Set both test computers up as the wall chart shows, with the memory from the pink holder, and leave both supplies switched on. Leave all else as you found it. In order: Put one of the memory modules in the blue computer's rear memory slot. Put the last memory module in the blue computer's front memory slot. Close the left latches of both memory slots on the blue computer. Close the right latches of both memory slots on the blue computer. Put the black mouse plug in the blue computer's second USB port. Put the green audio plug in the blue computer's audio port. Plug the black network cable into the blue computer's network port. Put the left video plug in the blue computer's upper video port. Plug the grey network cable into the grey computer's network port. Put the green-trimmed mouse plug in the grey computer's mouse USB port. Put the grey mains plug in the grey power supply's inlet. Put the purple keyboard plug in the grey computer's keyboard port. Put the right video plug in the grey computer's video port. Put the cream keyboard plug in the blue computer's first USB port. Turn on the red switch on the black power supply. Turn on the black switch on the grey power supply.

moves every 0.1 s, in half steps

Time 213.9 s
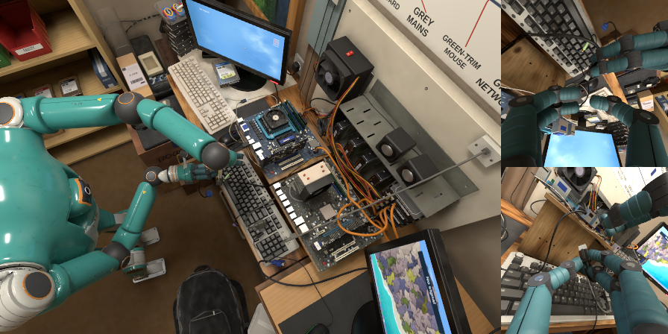C566 R483719347599497514508432427000t500490644i512512646m488499643e397739272 L490701350503590543401498511012t500515629i512486630m488486630e425656364

L510464499
L504484499
hold
hold
R495496488501498504500
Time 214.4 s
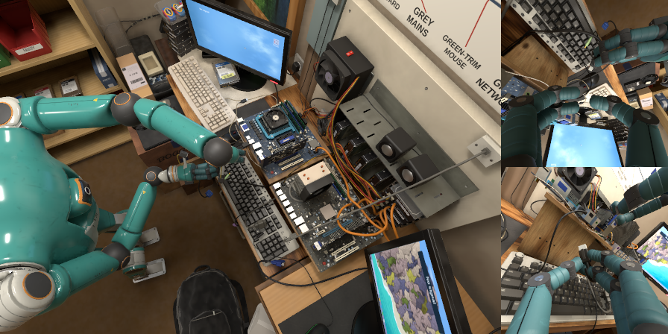C566 R483719347599497514508432427000t500490644i512512646m488499643e397739272 L491696350503590544401498511012t500515629i512486630m488486630e425653362

R487492474506498510500
R477486453513496518500
R473482436518494527500
R477476416522496537500e474514467
R483472408526496544500e497508473
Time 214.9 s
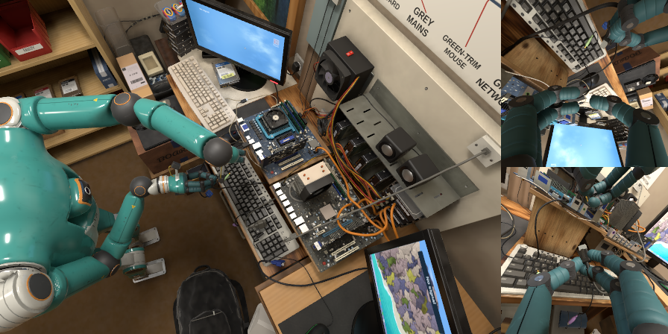C566 R477715332597517518524446419000t500490644i512512646m488499643e388743266 L491696350503590544401498511012t500515629i512486630m488486630e425653362

R498470413530498549500e507498502
R511466418528500550500e522488534
R524464428527504551500e564478545
R538462434525508553500e594462561
R556462443521510554500e609440575 L496496498
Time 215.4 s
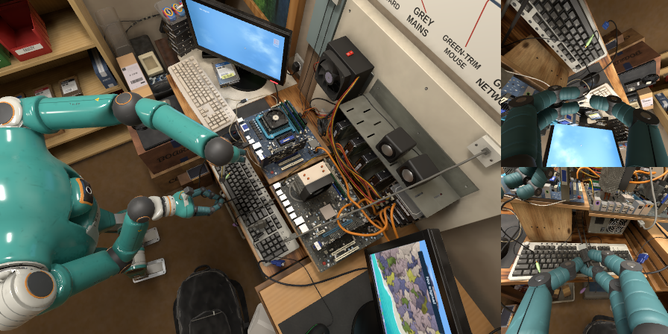C566 R485709312580553528541486410000t500491644i512513646m488500645e401738272 L491696350503590544401498511012t500515629i512486630m488486630e425653362

R569466455518510554500e619426571
R575470471517512546500e614422551
R579480481513512539500e594424540
R560486490507508526500e562442528
R537490497503504516500 L500502500t500503500i500497500m500497500
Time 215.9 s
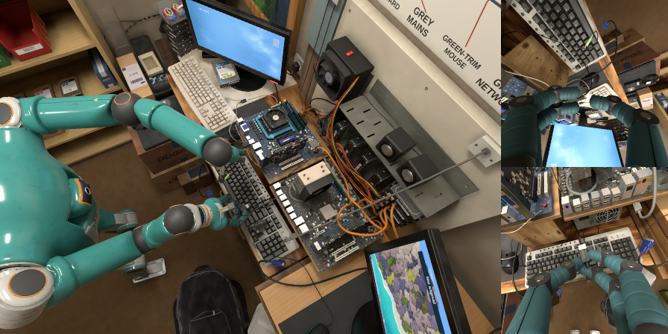C566 R502703305559575532534513407000t500491644i512512646m488498643e427720285 L491696350503590544401498511012t500515629i512486630m488486630e425653362

R519496497501504507500t500534475i500470484m500479486 L497510500497504500500
Rt500530480i500474487m500482489 L496522498496510498500
Rt500525485i500479490m500486492 L493542498493516495500
Rt500520489i500483493m500490495 L489560496492522494500
Rt500518491i500485494m500492496 L486578496491528492500e486544566
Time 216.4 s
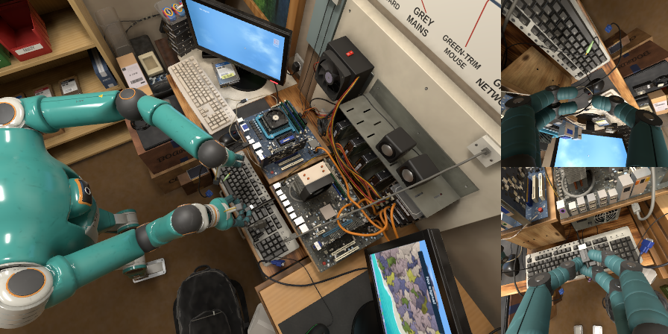C566 R505702304556577531531515406000t500491644i512513646m488499644e430718285 L490705349510592539403501523018t500518629i512483630m488483630e424659371

L485588495489532491500e482548567
L485592495489534491500
L485592495491532492500
L486580496492530491500
L486568496493526493500
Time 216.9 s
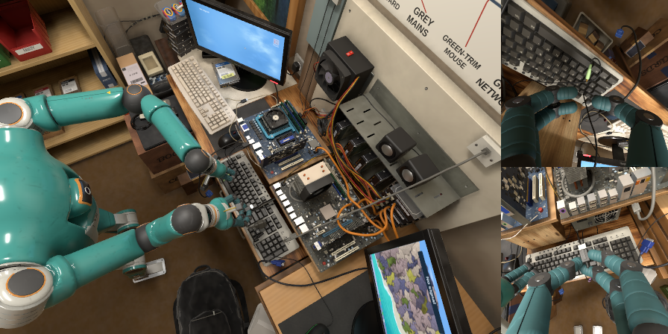C566 R505702304556577531531515406000t500490645i512513646m488500644e429718285 L486729348528593525414512550018t500518629i512483630m488483631e418674387

L490550498495518494500
L496530498496510496500
L499514499499506499500
R500500500 L497506500500502500500
L500500500
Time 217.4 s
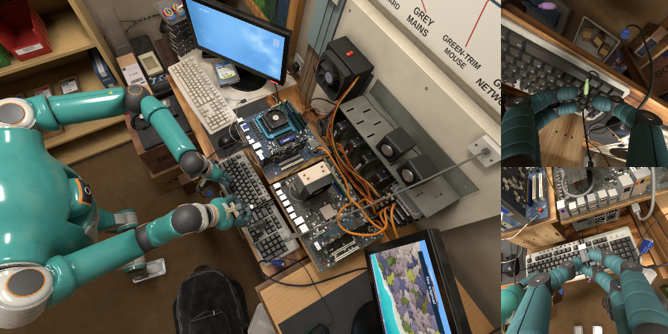C566 R505702304556577531531515406000t500490645i512513646m488500644e429718285 L485737347533592520420516558018t500518629i512483630m488483630e415679391

hold
hold
L501506501501500501500
L504516504503502503500
L507528505502502506500
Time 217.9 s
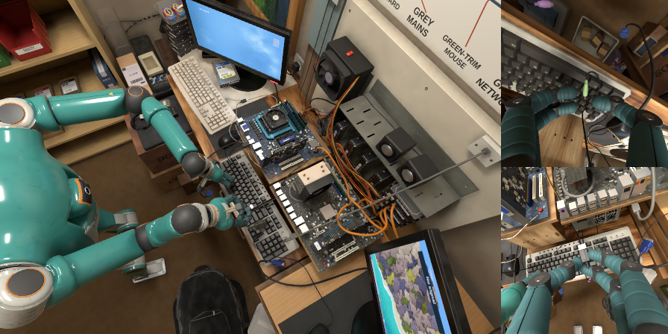C566 R505702304556577531531515406000t500490645i512513646m488500644e429718285 L486740348532593521420514559018t500518629i512483630m488483631e415679390

L507534505504502507500
L507536505
L505532506501502501500
L504522504
L503512503
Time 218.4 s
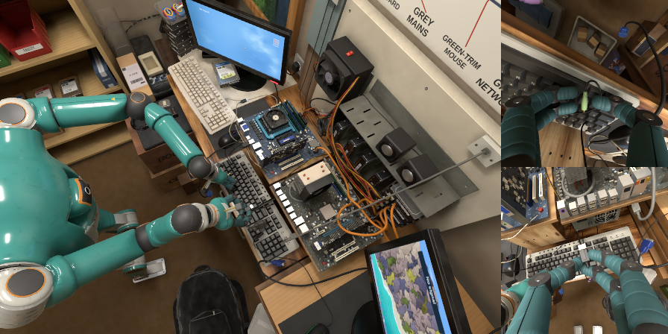C566 R505702305556577531531515406000t500490645i512513646m488500644e429718285 L487747349529593522421511560018t500518629i512483630m488483630e416683387

L501506501t500499500e503494497
Li500500501e501494499
hold
Lt500496500i500503501m500504500
Li500504501m500505500
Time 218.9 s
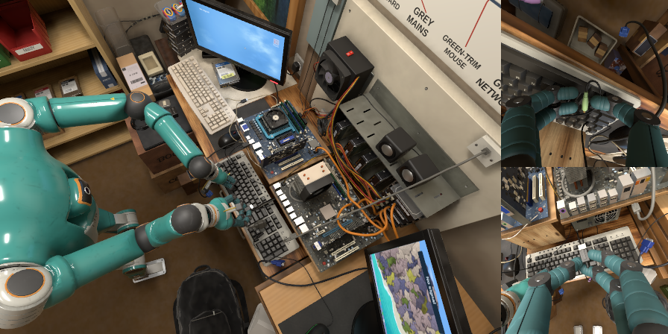C566 R505702304556577531531515406000t500490645i512513646m488500644e429718285 L487747349530593522421511560014t500515629i512485630m488485631e416682387

Lt500496501m500505500
Lt500497501i500504501m500505500
Lt500497500i500504501m500505500
Lt500497500i500504501m500505500
Lt500501500i500504501m500505500
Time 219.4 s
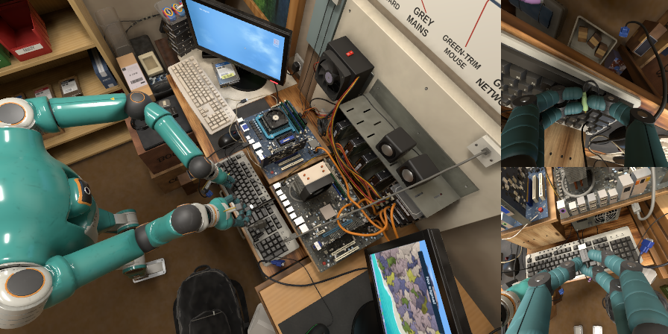C566 R505702304556577531531515406000t500490645i512513646m488500644e429718285 L487747349530593521421511560004t500512630i512490630m488491631e416682387

Li500504501m500500499
Li500504501
Li500504501m500499500
Li500504501
Li500504501
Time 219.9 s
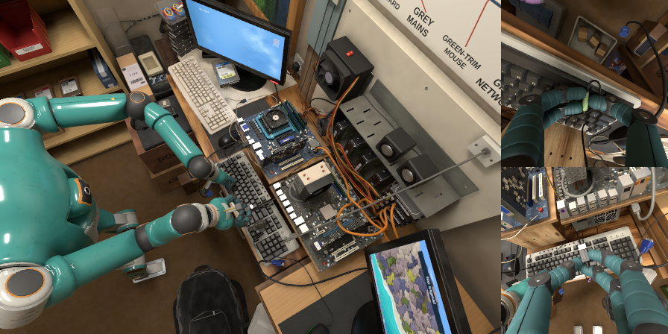C566 R505702304556577531531515406000t500490645i512513646m488500644e429718285 L487747349530593521421511560004t500513630i512494630m488491631e416682387

Li500504501
Li500504501
Lt500495497i500502499m500504498
Lt500485491i500509494m500512493
Lt500477483i500516488m500518487
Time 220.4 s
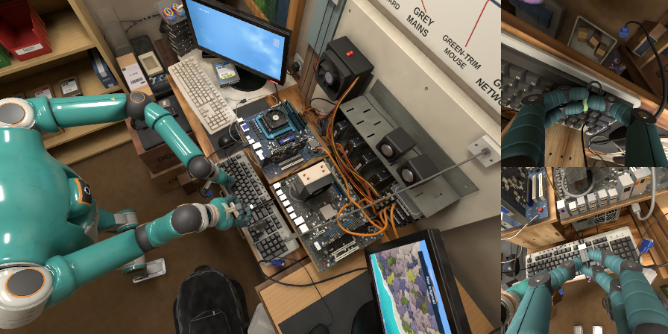C566 R505702304556577531531515406000t500490645i512513646m488500644e429718285 L487748349529593522421511560000t500511629i512498628m488492631e416682387

Lt500477482i500518487m500520486
Lt500478483i500514491
Lt500482487i500511493m500518489
Lt500481486i500512492m500519489
Li500512492
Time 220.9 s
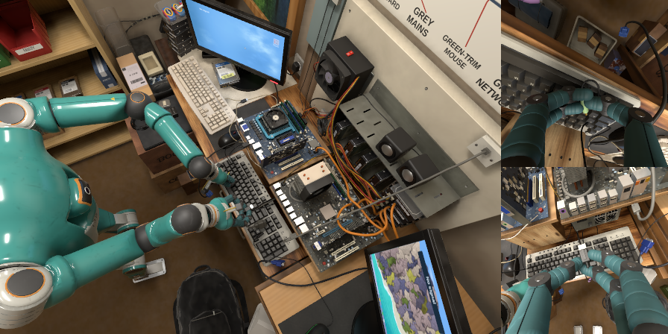C566 R505702304556577531531515406000t500490645i512513646m488500644e429718285 L487748349529593522421511560000t500508628i512502627m488492630e416682387

L500498500t500483487i500510493m500518490
L501492501t500481485i500512492m500520488
L501484501t500484488i500509494m500518490
L500472500
L499464499t500486490i500507495m500515492
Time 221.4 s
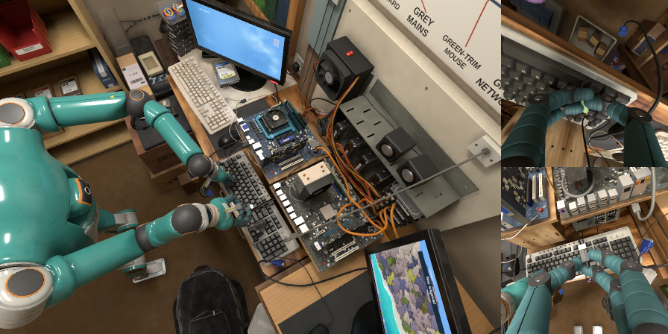C566 R505702305556577531531515406000t500490645i512513646m488500644e429718285 L487743349529593522421511560000t500508629i512503628m488492631e416681388

L500468500t500489493i500505497m500513494
L500478500
L500490500t500489492
hold
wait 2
L500500500
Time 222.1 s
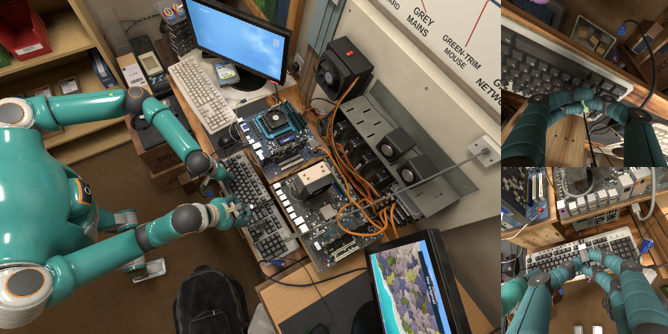C566 R505702304556577531531515406000t500490645i512513646m488500644e429718285 L487739349529593522421511560000t500508630i512503628m488492631e416678389

hold
hold
hold
hold
hold
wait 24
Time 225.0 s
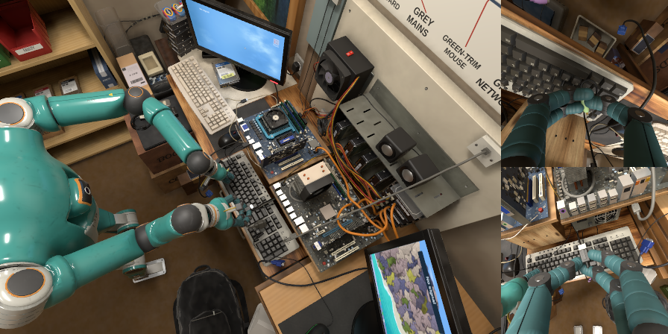C566 R505702304556577531531515406000t500490645i512513646m488500644e429718285 L487739349529593522421511560000t500508630i512503629m488492631e416678389

hold
hold
hold
hold
hold
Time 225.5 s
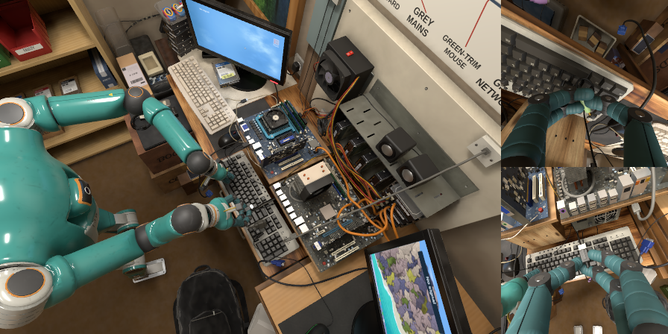C566 R505702304556577531531515406000t500490645i512513646m488500644e429718285 L487739349529593522421511560000t500508630i512504628m488493631e416678389

hold
hold
hold
hold
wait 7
L507490499500504503500
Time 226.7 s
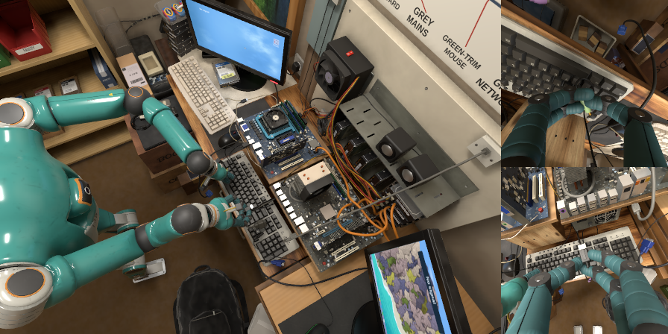C566 R505702304556577531531515406000t500490645i512513646m488500644e429718285 L487739349529593522421511560000t500508630i512504628m488493631e416678389

L519476497500512506500
L529456490498522507500
L537438481498530510500
L541422471498538510500
L544410469494544508500
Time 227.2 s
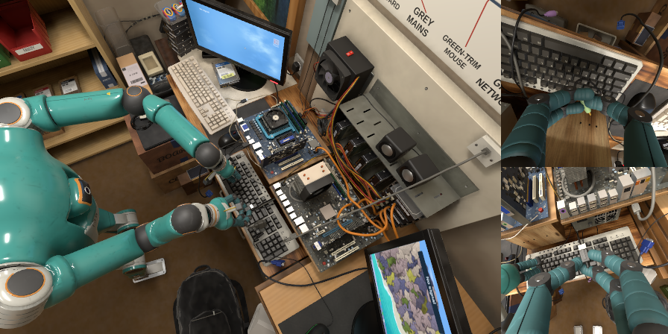C566 R505702305556577531531515406000t500490645i512513646m488500644e429718285 L494728346526595516433506574000t500508629i512504628m488493631e420670382

L543412476493544507500
L539418490490544504500
L533432511490542501500
L531446529492536499500
L522468534494524500500
